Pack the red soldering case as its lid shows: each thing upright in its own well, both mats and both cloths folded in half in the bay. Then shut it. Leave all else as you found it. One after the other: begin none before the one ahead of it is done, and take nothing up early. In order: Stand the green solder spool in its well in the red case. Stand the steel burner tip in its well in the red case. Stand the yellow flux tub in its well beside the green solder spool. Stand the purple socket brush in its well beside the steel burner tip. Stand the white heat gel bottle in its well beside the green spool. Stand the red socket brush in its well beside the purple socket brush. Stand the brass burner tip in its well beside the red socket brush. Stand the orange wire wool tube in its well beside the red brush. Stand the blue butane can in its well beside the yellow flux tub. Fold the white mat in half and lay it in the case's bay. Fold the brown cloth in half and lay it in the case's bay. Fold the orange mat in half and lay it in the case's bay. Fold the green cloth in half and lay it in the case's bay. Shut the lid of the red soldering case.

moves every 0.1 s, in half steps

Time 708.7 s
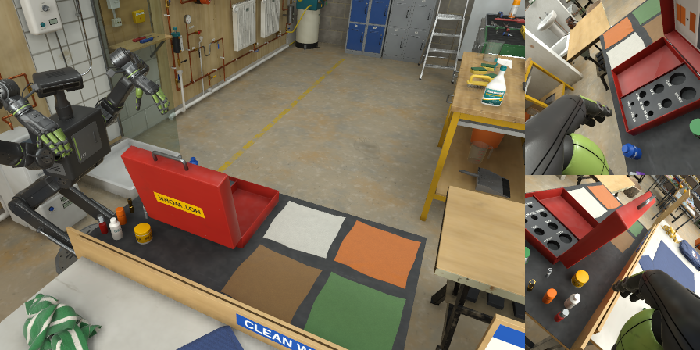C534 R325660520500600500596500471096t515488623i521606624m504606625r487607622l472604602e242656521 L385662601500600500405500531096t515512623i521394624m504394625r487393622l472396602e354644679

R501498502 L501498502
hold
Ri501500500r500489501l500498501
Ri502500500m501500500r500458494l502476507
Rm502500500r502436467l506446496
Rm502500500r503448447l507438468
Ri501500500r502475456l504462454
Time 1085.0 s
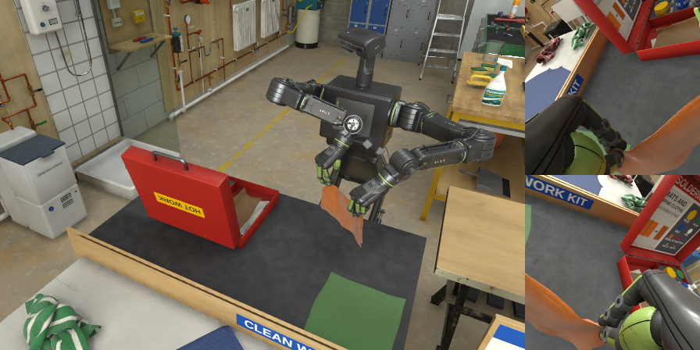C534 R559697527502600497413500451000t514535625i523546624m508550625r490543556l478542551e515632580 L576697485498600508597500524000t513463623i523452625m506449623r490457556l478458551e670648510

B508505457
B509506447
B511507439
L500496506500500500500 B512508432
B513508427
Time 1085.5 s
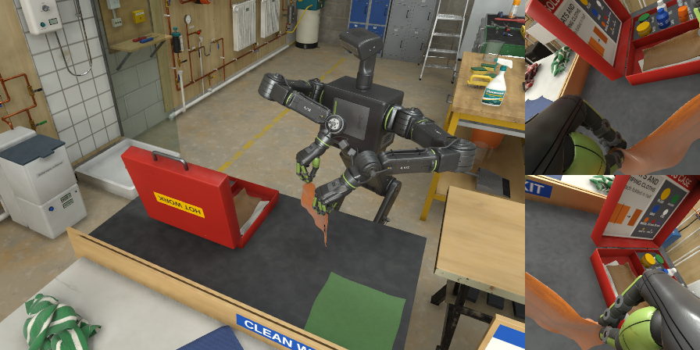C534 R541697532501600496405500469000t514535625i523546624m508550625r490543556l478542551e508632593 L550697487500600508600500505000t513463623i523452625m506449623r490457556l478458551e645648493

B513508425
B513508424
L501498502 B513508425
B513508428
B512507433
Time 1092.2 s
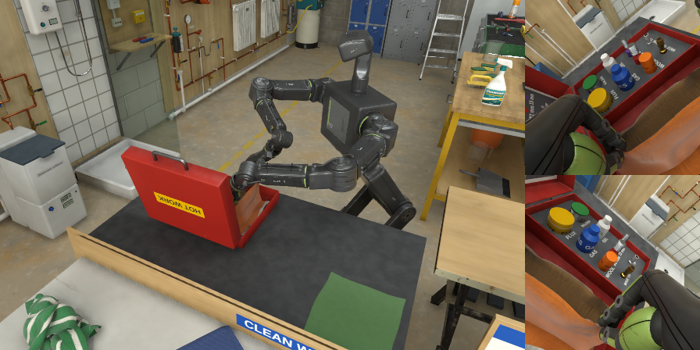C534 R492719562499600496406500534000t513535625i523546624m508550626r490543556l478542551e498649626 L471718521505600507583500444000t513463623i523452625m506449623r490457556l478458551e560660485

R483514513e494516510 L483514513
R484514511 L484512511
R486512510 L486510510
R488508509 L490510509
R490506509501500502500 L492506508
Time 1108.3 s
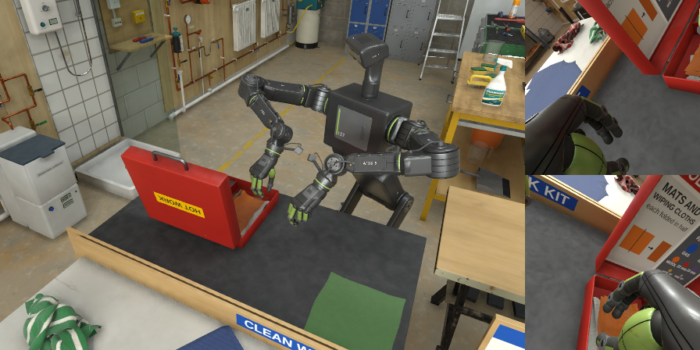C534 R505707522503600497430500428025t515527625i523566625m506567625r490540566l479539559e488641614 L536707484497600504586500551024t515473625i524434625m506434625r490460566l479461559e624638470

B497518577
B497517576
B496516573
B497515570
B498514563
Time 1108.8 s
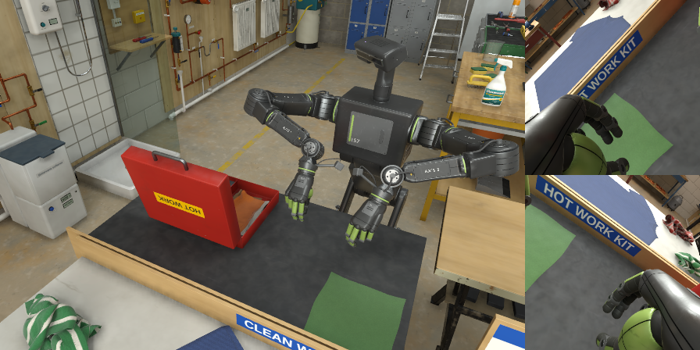C534 R537707492503600498453500412025t515527625i523566625m506567625r490540566l479539559e495641574 L577707464496600503568500573024t515473625i524434625m506434625r490460566l479461559e666638474

B498513557
B498511549
B498509540
B499507530
B499504520
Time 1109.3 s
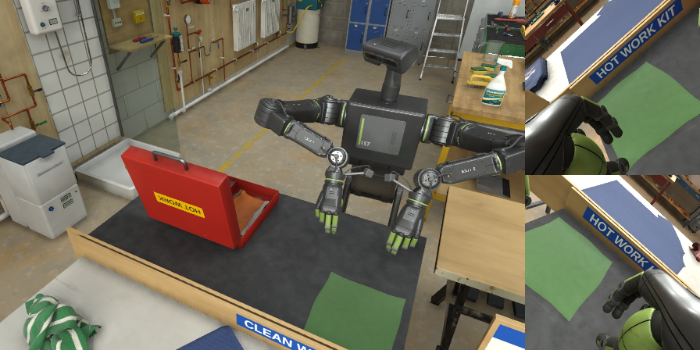C534 R558707479503600499468500405025t515527625i523566625m506567625r490540566l479539559e505641551 L602707457496600502556500583024t515473625i524434625m506434625r490460566l479461559e691638483

B500502509
hold
hold
hold
hold
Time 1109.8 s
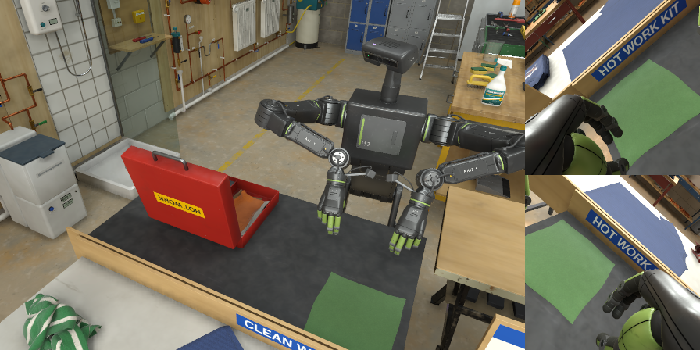C534 R559707478504600499468500405025t515527625i523566625m506567625r490540566l479539559e506641549 L603707457496600502555500583024t515473625i524434625m506434625r490460566l479461559e693638484

R500504492t500497500i500503500m500503500 L498504492t500503499i500497500m500497500
R495510481t500485500i500515500m500515500 L495510481t500515499i500485500m500485500
R492516471t500473499i500526500m500525500 L492516471t500526500i500474500m500478501
R491520465t500472500i500527500m500524501 L491518467500502500500t500527500i500473500m500473500
R491522461m500518500 L490520463t500519500m500481500
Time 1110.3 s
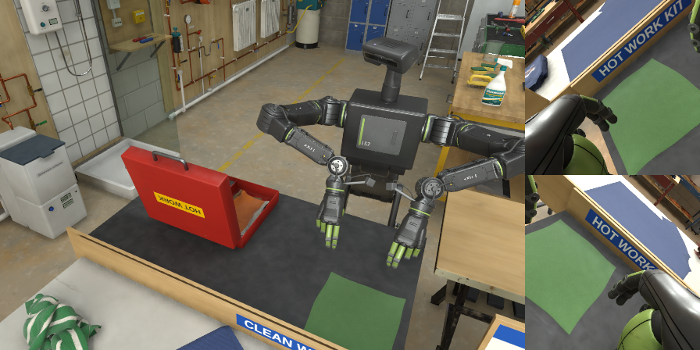C534 R557712471504600499468500405079t515500625i523594626m507592626r490540566l479539559e507644546 L601711450496600503556500583077t515499625i524406626m507408626r490460566l479461559e690641482

R491522459500502500500 L489522459
R490522457 L488522458
R490524457e518516476 L488522458498502501500e473512491
R490524457e522516475 L488524458
R490524457498502501500e521520478 L488524458499502498500
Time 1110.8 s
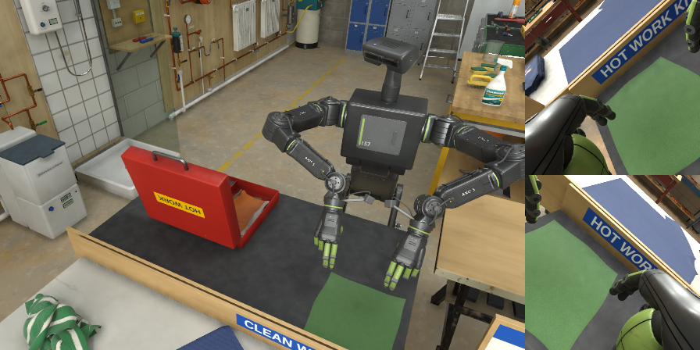C534 R554719458504600500467501405088t515495625i523598626m507598625r490540566l479539559e512648540 L597718438496600503557500582088t515505624i524402625m507402625r490460566l479461559e683645480

R488524458e521526478 L490524457
R490524457e521524480 L488522458498502501500
R491528459e527524476 L489526459
R490532461 L488530462
R491534465 L489534468
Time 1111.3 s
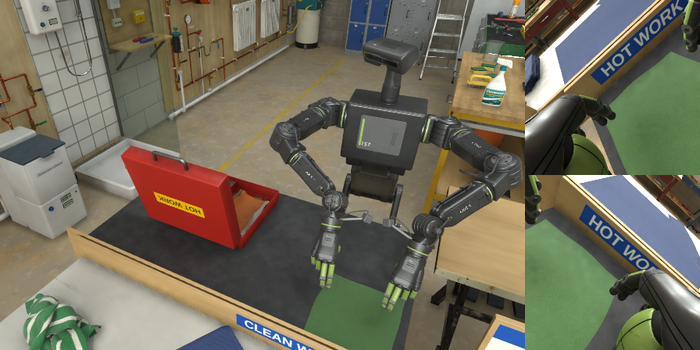C534 R552727446504600499467501406088t515495625i523598626m507598625r490540566l479539559e519655534 L594727426496600503558500582088t515505624i524402625m507402625r490460566l479461559e675651478

R492536469 L492536469
R491540474 L491540475
R490542478 L492542479500500500500
R493538483 L493538483
R494534487 L494532487
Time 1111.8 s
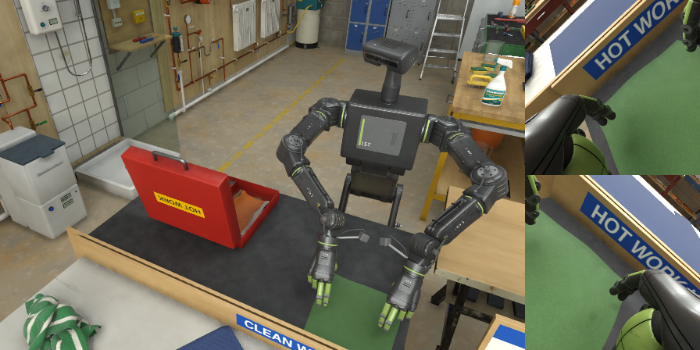C534 R550739439504600499467501406088t515495625i523598626m507598625r490540566l479539559e525664530 L592738419496600503558500581088t515505624i524402625m507402625r490460566l479461559e668661477

R495528491 L495526491e475522501
R494520493 L496520493e478514502
R497508497 L499510496e488514501
R501502502 Le496512501
hold
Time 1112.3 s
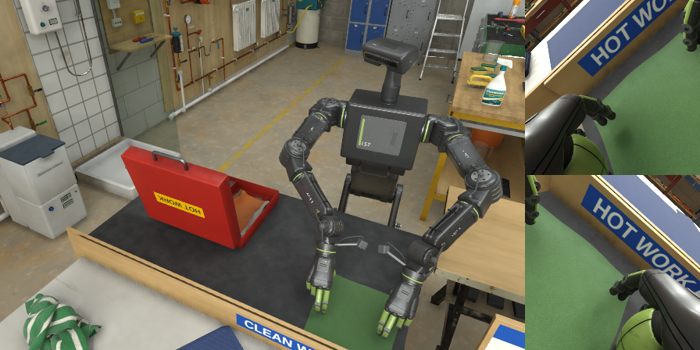C534 R549743437504600499467500406088t515495625i523598626m507598625r490540566l479539559e527668529 L591742417496600503558500582088t515505624i524402625m507402625r490460566l479461559e665664477

hold
R501506502 L501506502
R500512500 L500514500
R499512498 L500516500
R499510498 L500514500
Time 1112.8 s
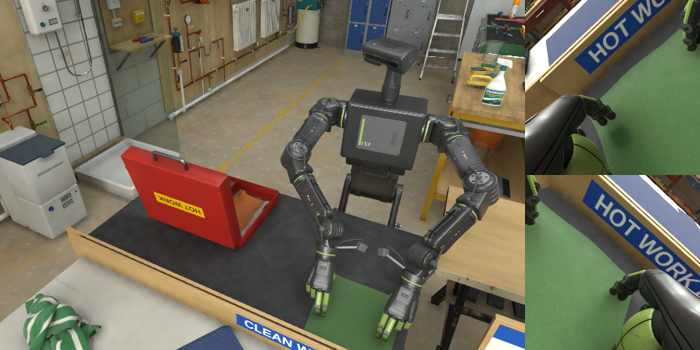C534 R549745436504600499467500406088t515495625i523598626m507598625r490540566l479539559e529670528 L591745416496600503558500582088t515505624i524402625m507402625r490460566l479461559e664666477

R502508501 L501510502
R501506502 L501506502
R501504502 L501504502
R501502504 L501502504
L501500504
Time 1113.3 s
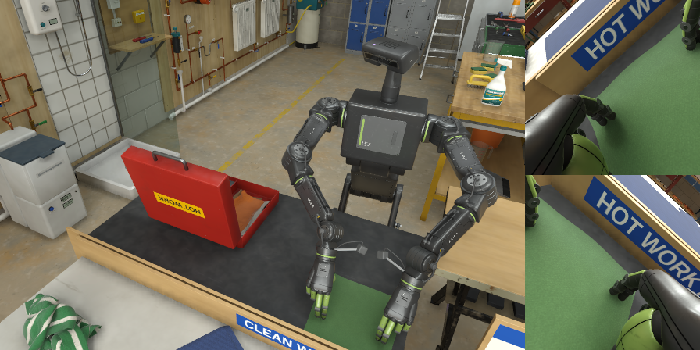C534 R549747436504600499467500406088t515495625i523598626m506598625r490540566l479539559e530672528 L591747416496600503558500582088t515505624i524402625m507402625r490460566l479461559e663668477

hold
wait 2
L499498502
R501500504498502501500
hold
Rm500499500 L501498504
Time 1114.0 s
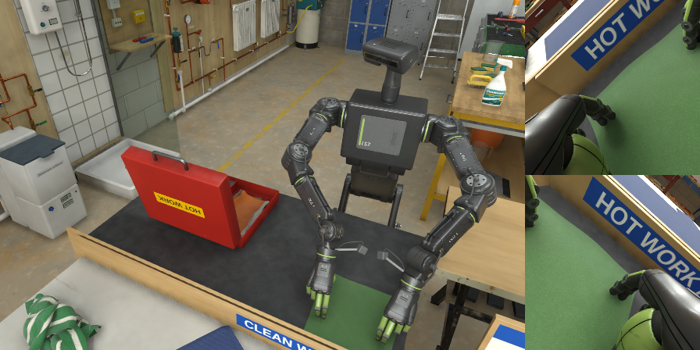C534 R549747436503600497466499406088t514495625i523598626m506599625r490540566l479539559e529671528 L591748416496600503558500582088t515505624i524402625m507402625r490460566l479461559e663668477

R499498502t501504501i500498500m500497500r500500499l500500499
Rt501508501i500496500m500495500r500500497l501500497
hold
Rr500500497l501501497
Rt500503500i500499500r500500497l501500497 L499500504
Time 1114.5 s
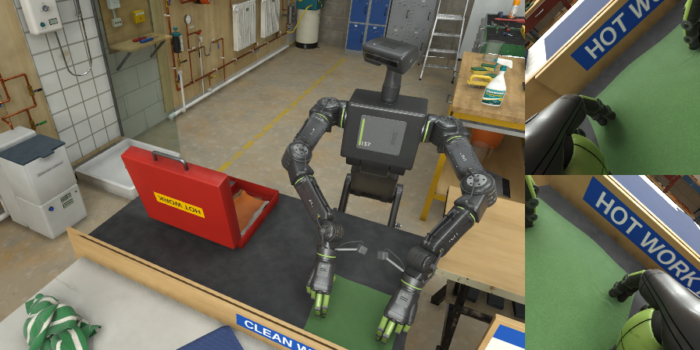C534 R549747436503600498466499406080t515499625i523594626m507595625r490540563l479539557e529671528 L591748416496600503558500582088t515505624i524402625m507402625r490460566l479461559e663668477

Rt500501500l500501498
Rt500500499r500501498
Rt500499500r500501500l500501500 L501498502
Rr500501501l500500502
Rr500500502 Lm500499500
Rt500502500m500498500r500500503l500499502 Lt500495500i500505500m500505500
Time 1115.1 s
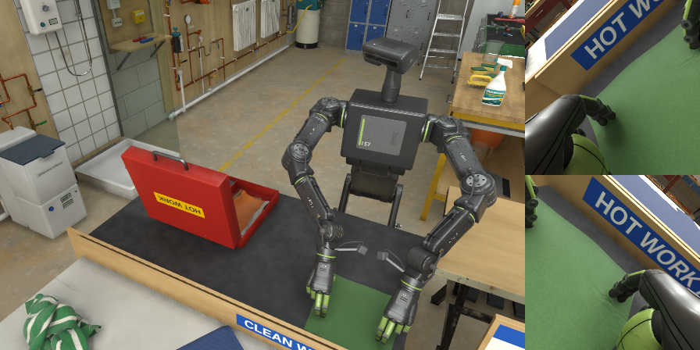C534 R549747436503600498466499406080t515499625i523593626m507594625r490541561l479540555e529672528 L591748416496600502558500582087t515505624i524402625m507402625r490460566l479461559e663669477

Rt500508500i500496500m500495500r500500501l500500501
Rt500515501i500493501m500492500r499501498l500501499 Li500505500
Rt501518500i500491500m499491499l501501498 Lt500496500i500505500m500505500
Rt501517499i500492500m499491499r500500497l501501498 Lt500496500i500505500m500505500
Rt501515499i500494500m500493500r500501497l500501498 Lt500496500i500505500m500505500
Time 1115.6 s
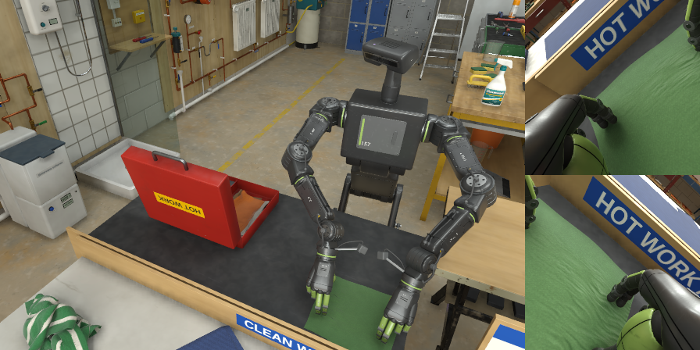C534 R549747436504600498466499406057t516512625i523584626m506585624r490541560l479540555e529671528 L591748416496600502558500582074t515498625i524411625m507408625r490460566l479461559e663669477

Rt500515497i500491499m500491499l500500498 Lt500496500i500505500m500505500
Rt500515497i500489499m500489499r500501497l500500498 Lt500496500i500505500m500505500
Rt500515496i500488498m500488498l500501498 Lt500496500i500505500m500505500
Rt501511497i500489498m500489499r500501498l500501498 Lt500496500i500505500m500505500
Rt501509498i500491499m500491499 Lt500496500i500505500m500505500
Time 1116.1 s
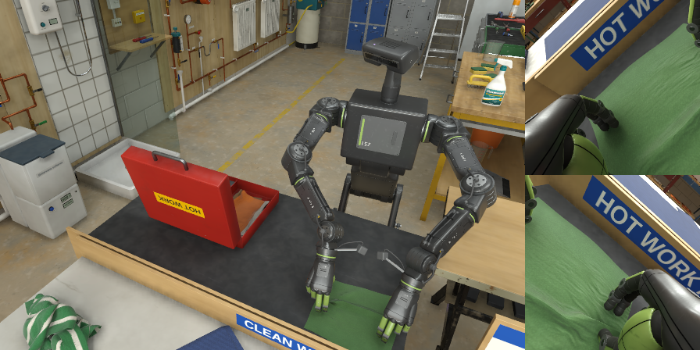C534 R549747436503600498466499406021t516533621i523569624m506569623r490542557l478542552e529672528 L591748416496600502558500582062t515493624i524418625m507413625r490460566l479461559e663669477

Rt500506499i500493499m500493499 Lt500496500i500505500m500505500
Rt500506500i499495500m500495500 Lt500496500i500505500m499500500
Rt500505499i499495499m500495500 Lt500496500i500505500
Rt500505499i500495500m500495500 Lt500496500i500505500m500499500
Rt500505499i500495500m500495500 Lt500496500i500505500
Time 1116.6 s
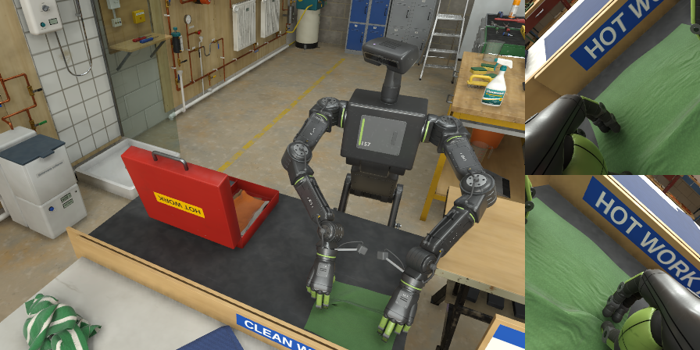C534 R549747436503600498466499406005t517541620i522560623m506561623r490543556l478542551e529672528 L591748416496600503558500582054t515489624i524425625m506414625r490460566l479461559e663669477

Rt500504499i500496499m500496499 Lt500495500i500505500
Rt498492505i501502502m500501503r500497510l501497508 Li500505500
Rt498492505i501502502m500500503 Lt500496500i500505500
Rt499494504 Lt500495500i500505500
Rt499500502i500497501m500496501 Li500505500
